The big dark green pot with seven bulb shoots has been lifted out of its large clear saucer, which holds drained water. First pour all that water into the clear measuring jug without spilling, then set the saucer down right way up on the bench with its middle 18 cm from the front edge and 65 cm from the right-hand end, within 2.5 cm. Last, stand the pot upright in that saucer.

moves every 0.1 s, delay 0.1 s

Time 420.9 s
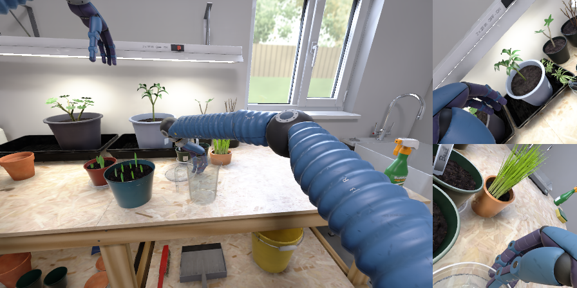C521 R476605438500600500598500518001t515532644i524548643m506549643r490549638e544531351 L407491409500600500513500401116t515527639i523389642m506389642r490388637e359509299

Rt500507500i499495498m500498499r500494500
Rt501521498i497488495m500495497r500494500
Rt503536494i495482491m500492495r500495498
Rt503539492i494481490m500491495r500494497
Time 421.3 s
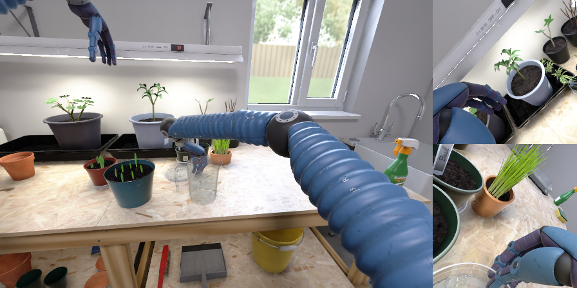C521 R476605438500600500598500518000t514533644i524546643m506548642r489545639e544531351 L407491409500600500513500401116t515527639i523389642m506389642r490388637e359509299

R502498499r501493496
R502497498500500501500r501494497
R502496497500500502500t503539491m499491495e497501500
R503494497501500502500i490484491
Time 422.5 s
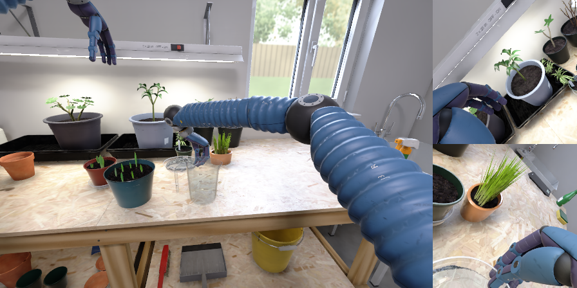C521 R478591433493600500597507523000t514536644i521549644m507547642r490542637e554521350 L407491409500600500513500401116t515527639i523389642m506389642r490388637e359509299

R506466493500492501500
R505465494500491501500
R505465495500490501500
R505466494500489500500
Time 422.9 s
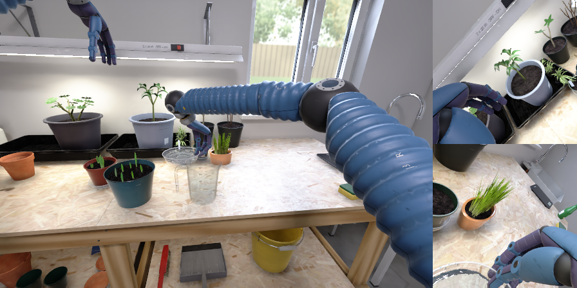C521 R480575430492600500593508537000t514535644i523547644m507547642r490544638e562511346 L407491409500600500513500401116t515527639i523389642m506389642r490388637e359509299

R504470493500488500500
R504475493500488500500
R505480493500488501500
R505484491500487501500
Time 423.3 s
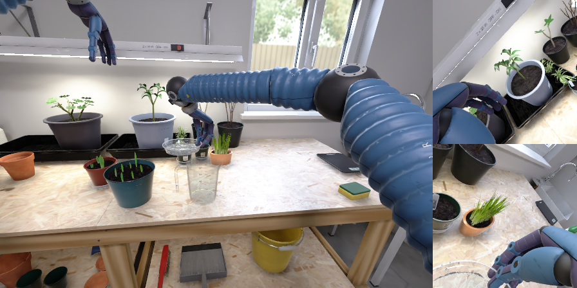C521 R482565428492600498585508553000t514535644i523547644m507547642r490543638e568505343 L407491409500600500513500401116t515527639i523389642m506389642r490388637e359510299

R505489490500487500500
R505492490500487500500e513496497
R504496489499488501500
R505499489499489501500
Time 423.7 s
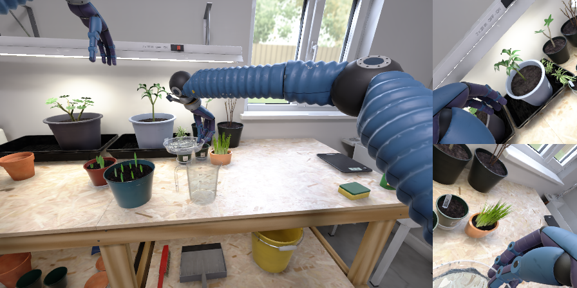C521 R483562424493600497574507566000t514535644i523547644m507547642r490543638e573503342 L407491409500600500513500401116t515527639i523389642m506389642r490388637e359510299

R504502490500491500500
R504501492500492500500
R502500493500493501500
R502499494500495501500
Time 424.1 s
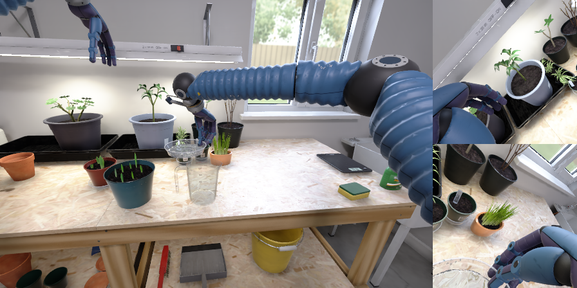C521 R484564421493600496565508576000t514536644i523548644m507547642r490544638e579503341 L407491409500600500513500401116t515527639i523389642m506389642r490388637e359510299

R502499495500497501500
R502499497500498500500
hold
hold
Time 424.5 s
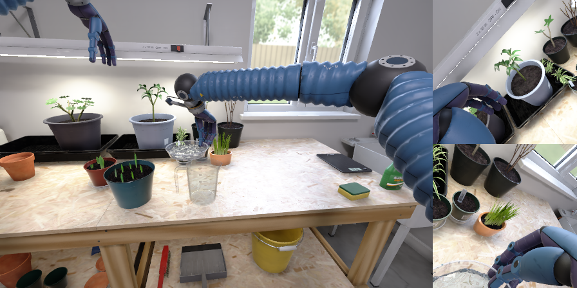C521 R488564420493600496561508579000t514536644i523548644m507548642r490544638e585503341 L410491409500600500513500401116t515527639i523389642m506389642r490388637e362510300

hold
hold
hold
hold
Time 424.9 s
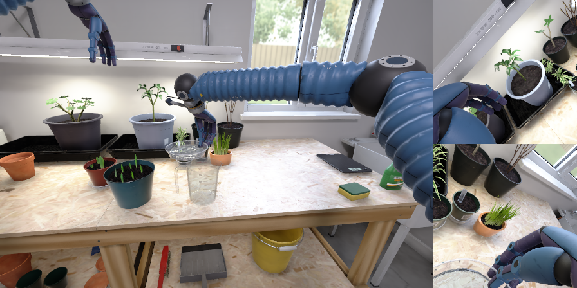C521 R484564420493600496561508579000t514536644i523548644m507548642r490544638e582503341 L407491409500600500513500401116t515527639i523389642m506389642r490388637e359510299

hold
hold
Rt504537491m499489494
hold
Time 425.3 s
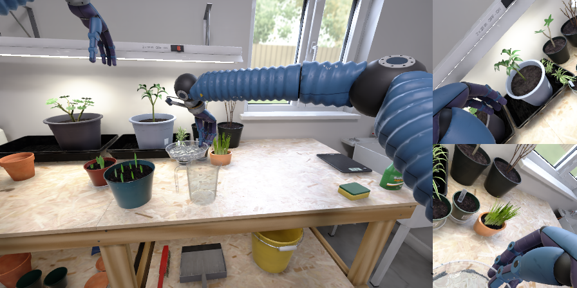C521 R484564420493600496561508579000t514536644i523548644m507548642r490544638e582503341 L407491409500600500513500401116t515527639i523389642m506389642r490388637e359510299

hold
hold
hold
hold
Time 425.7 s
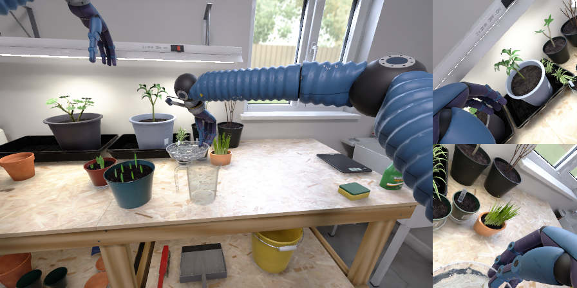C521 R484564420493600496561508579000t514537643i523548644m507548643r490544638e582503341 L407491409500600500513500401116t515527639i523389642m506389642r490388637e359510299

hold
Rt504537491i494476487m498488494
hold
hold
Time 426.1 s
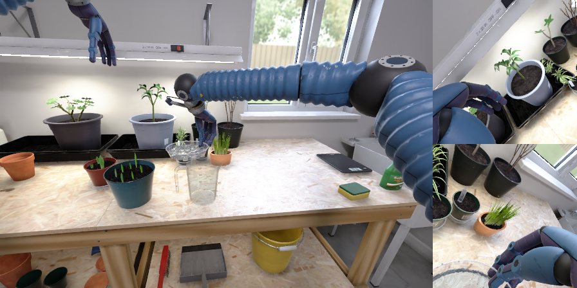C521 R484564420493600496561508579000t514537643i523549644m506548643r490544638e582503341 L407491409500600500513500401116t515527639i523389642m506389642r490388637e359510299

hold
hold
hold
hold
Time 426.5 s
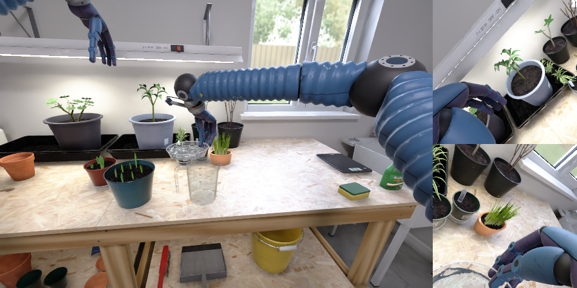C521 R484564420493600496561508579000t514537643i523549644m505548643r490544638e582503341 L407491409500600500513500401116t515527639i523389642m506389642r490388637e359510299

hold
hold
hold
hold
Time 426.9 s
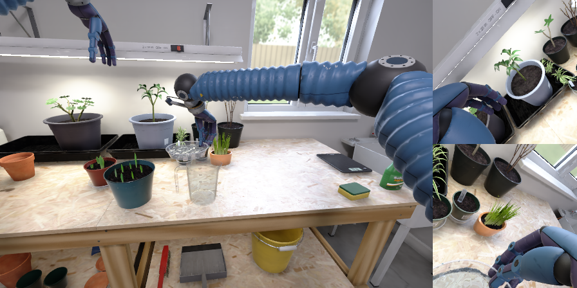C521 R484564420493600496561508579000t514537643i523549644m505548643r490544638e582503341 L407491409500600500513500401116t515527639i523389642m506389642r490388637e359510299

hold
hold
hold
hold
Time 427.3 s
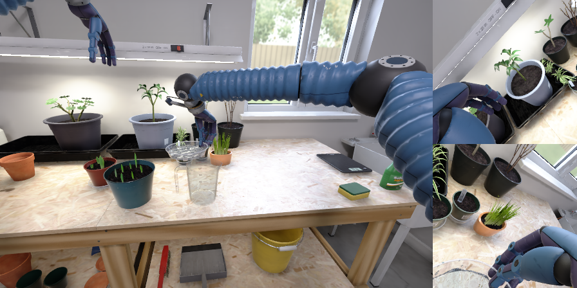C521 R484564420493600496561508579000t514537643i523549645m505548643r490544638e582503341 L407491409500600500513500401116t515527639i523389642m506389642r490388637e359510299

hold
hold
hold
hold
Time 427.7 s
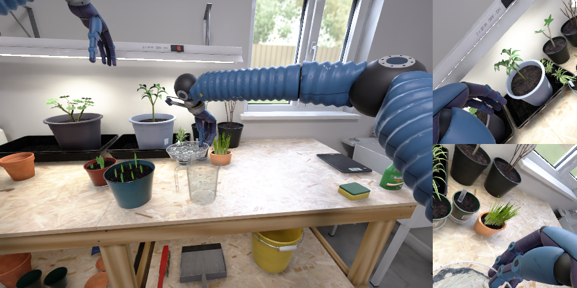C521 R484564420493600496561508579000t514538643i523549645m505548643r490544638e582503341 L407491409500600500513500401116t515527639i523389642m506389642r490388637e359510299

hold
hold
hold
hold
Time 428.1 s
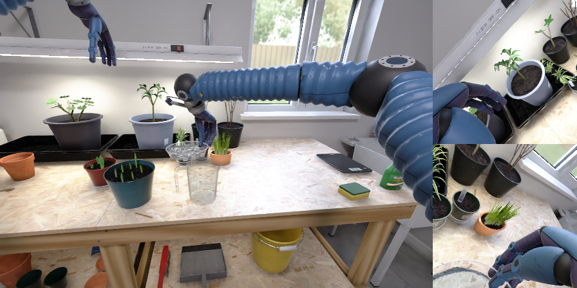C521 R484564420493600496561508579000t514537643i523549645m505548643r490544638e582503341 L407491409500600500513500401116t515527639i523389642m506389642r490388637e359510299

hold
hold
hold
hold
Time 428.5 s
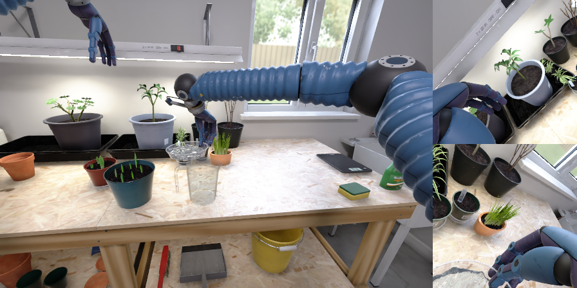C521 R484564420493600496561508579000t514538643i523549645m505548643r490544638e582503341 L407491409500600500513500401116t515527639i523389642m506389642r490388637e359510299

hold
hold
hold
hold
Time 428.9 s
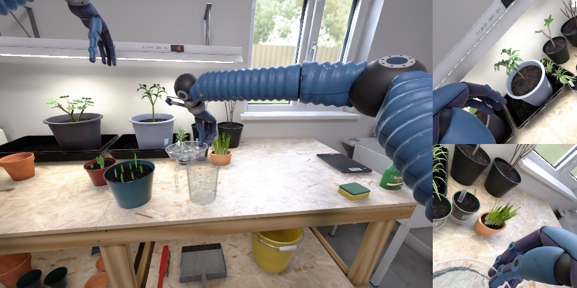C521 R484564420493600496561508579000t514538643i523549645m505548643r490545638e582503341 L407491409500600500513500401116t515527639i523389642m506389642r490388637e359510299

hold
hold
hold
hold
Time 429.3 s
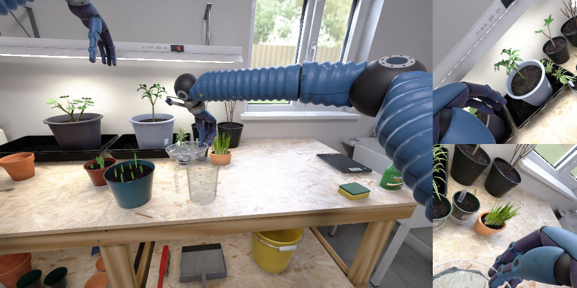C521 R484564420493600496561508579000t514538643i523549645m505548643r490544638e582503341 L407491409500600500513500401116t515527639i523389642m506389642r490388637e359510299

hold
hold
hold
hold
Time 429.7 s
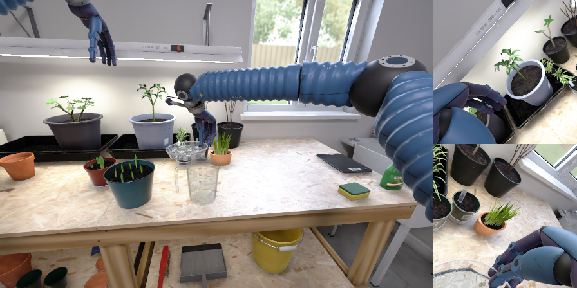C521 R484564420493600496561508579000t514538643i523549645m505548643r490544638e582503341 L407491409500600500513500401116t515527639i523389642m506389642r490388637e359510299

hold
hold
hold
hold
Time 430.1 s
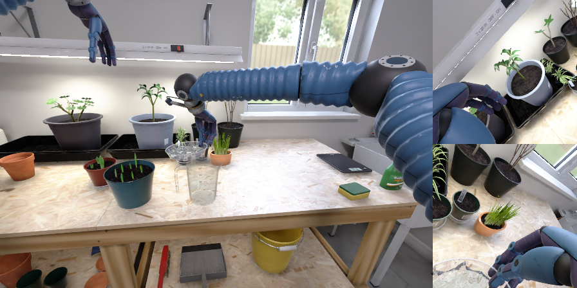C521 R484564420493600496561508579000t514538643i523549645m505548643r490544638e582503341 L407491409500600500513500401116t515527639i523389642m506389642r490388637e359510299

hold
hold
hold
hold
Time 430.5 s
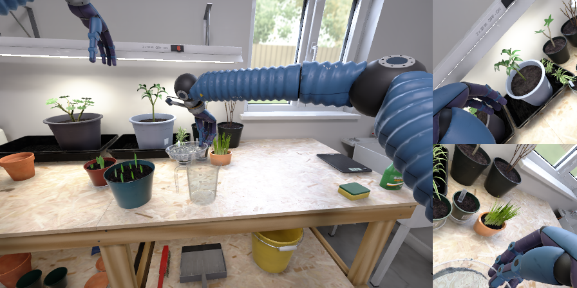C521 R484564420493600496561508579000t514538643i523549645m505548643r490544638e582503341 L407491409500600500513500401116t515527639i523389642m506389642r490388637e359510299

Rt504537491i494474486m500487493
hold
hold
hold
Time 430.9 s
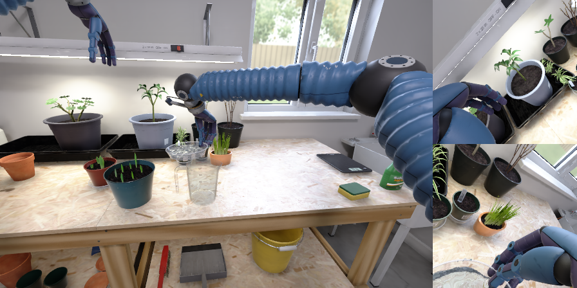C521 R484564420493600496561508579000t515538643i524549645m506548643r490544638e582503341 L407491409500600500513500401116t515527639i523389642m506389642r490388637e359510299

R501498499500499501500
R500498499501499501500
R501498499502500501500
R501497498503500502500
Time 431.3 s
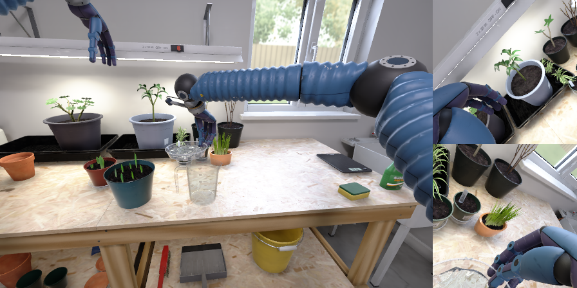C521 R484564420493600496561507579000t515538643i524549645m506548644r490545638e582503340 L407491409500600500513500401116t515527639i523389642m506389642r490388637e359510299

R502497498503500503500
R502497498503500504500
R503498498503500504500
R503497498503500504500
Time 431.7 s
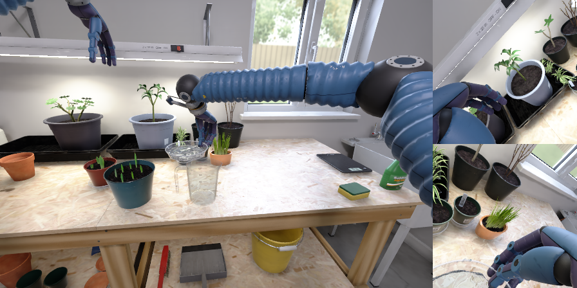C521 R488564420488599502561506579000t515537643i524549645m506548644r490545638e589503340 L410491409500600500513500401116t515527639i523389642m506389642r490388637e362510300

R502497498503500504500
R502498498502500503500
R502498498502500502500
R502498498501500502500
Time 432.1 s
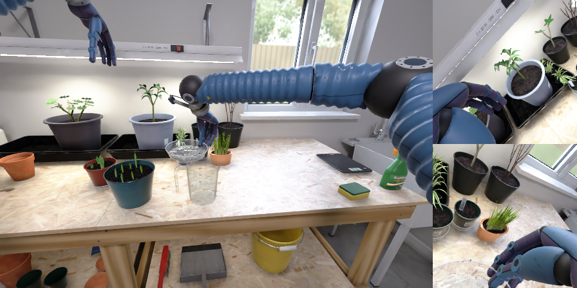C521 R488564420484599505560506580000t515537643i524549645m506548644r489545638e592503340 L410491409500600500513500401116t515527639i523389642m506389642r490388637e362510300

R502497498501500502500
hold
R502498499501500501500
hold
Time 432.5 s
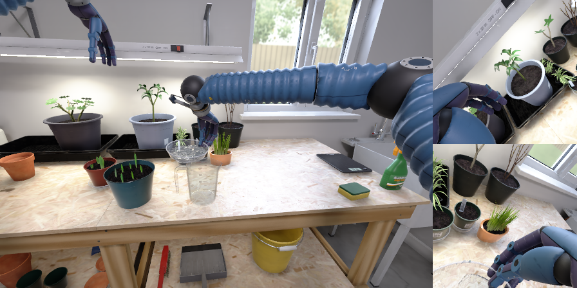C521 R488564420482598507560505580000t514537643i524548644m506548644r489546639e594503339 L410491409500600500513500401116t515527639i523389642m506389642r490388637e362510300

R502498498500500501500
R502498498500500501500
hold
R502498499500500501500
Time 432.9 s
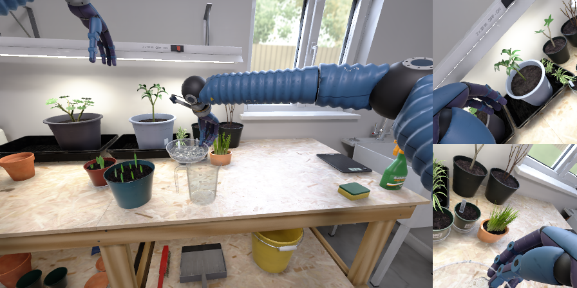C521 R488564419481598507560506580000t514537643i524548644m506548644r489546639e594504339 L410491409500600500513500401116t515527639i523389642m506389642r490388637e362510300

hold
R501498499501500501500
R501498498
hold
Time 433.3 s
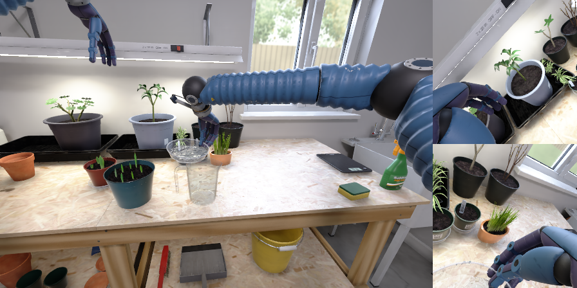C521 R488564419480598508560505580000t514537643i524548644m506548644r489546639e595504339 L410491409500600500513500401116t515527639i523389642m506389642r490388637e362510300

R502497499500500501500
hold
R502498499501500501500
hold
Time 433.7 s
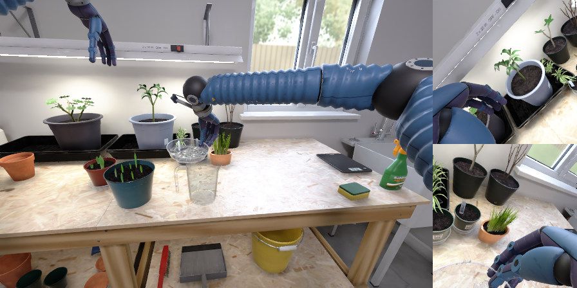C521 R488564419480598508560506580000t514537643i524548644m506548644r489546639e596504339 L410491409500600500513500401116t515527639i523389642m506389642r490388637e362510300

R502498498
R502498498500500501500
hold
R501497499501500501500
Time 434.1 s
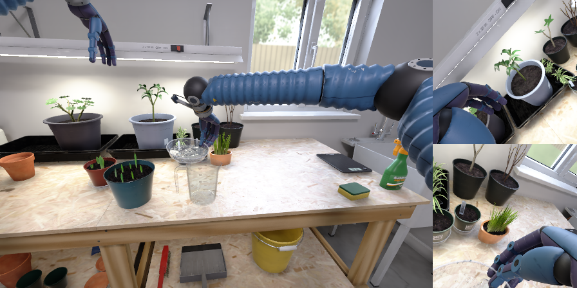C521 R488564419479597509560506580000t514537643i524548644m506548644r489546639e597504339 L410491409500600500513500401116t515527639i523389642m506389642r490388637e362510300

R501497499
hold
R501498498500500501500
hold
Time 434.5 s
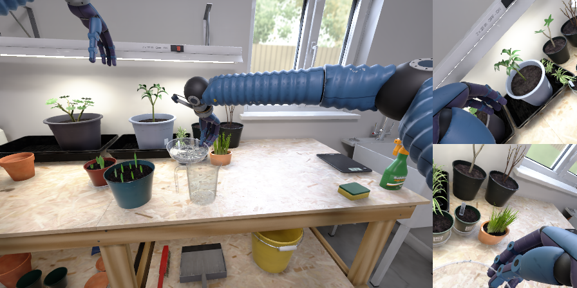C521 R488563419478597510560505580000t514538643i524548645m506548644r489545639e597504338 L410491409500600500513500401116t515527639i523389642m506389642r490388637e362510300

R502498499501500501500
hold
hold
R501498498500500501500
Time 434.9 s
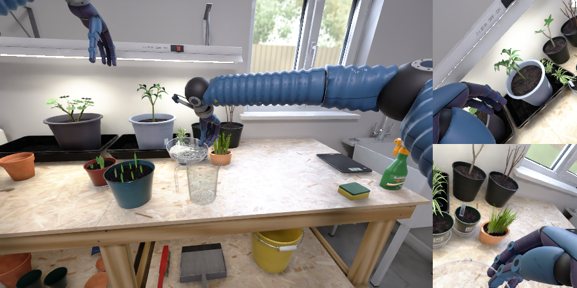C521 R488563419477597511560505580000t514538643i524548645m506548644r489545639e598504338 L410491409500600500513500401116t515527639i523389642m506389642r490388637e362510300

hold
R502498499
R502497499501500501500
hold
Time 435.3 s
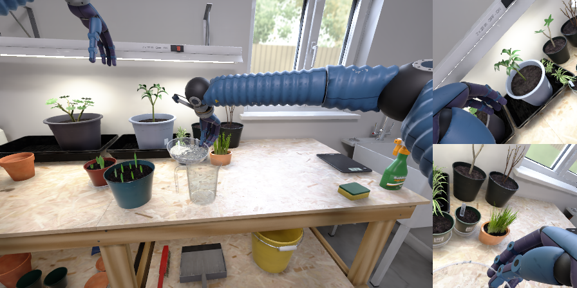C521 R488563419476596512560505580000t514537643i524548644m506548644r489546639e599504338 L410491410500600500513500401116t515527639i523389642m506389642r490388637e362510300

hold
R502498499500500501500
hold
R502498499501500501500
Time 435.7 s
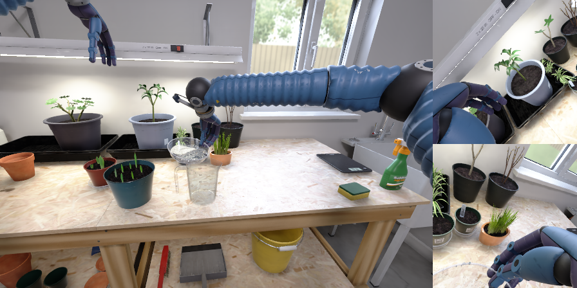C521 R488563419475596512560505580000t514538643i524548645m506548644r489545639e599505338 L410491409500600500513500401116t515527639i523389642m506389642r490388637e362510300

hold
hold
R501497498500500501500
R501497498501500501500
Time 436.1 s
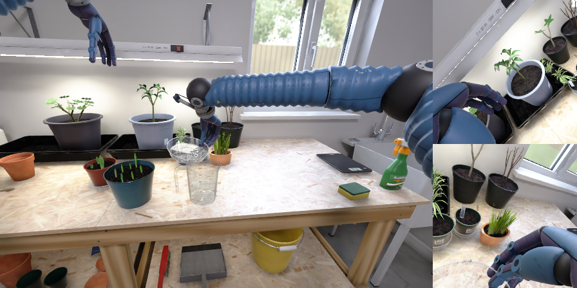C521 R488563419475596513560505580000t514538643i524548644m506548644r489546639e600505338 L410491409500600500513500401116t515527639i523389642m506389642r490388637e362510300

R502498499501500501500
hold
R501498499500500501500
R501497498501500502500
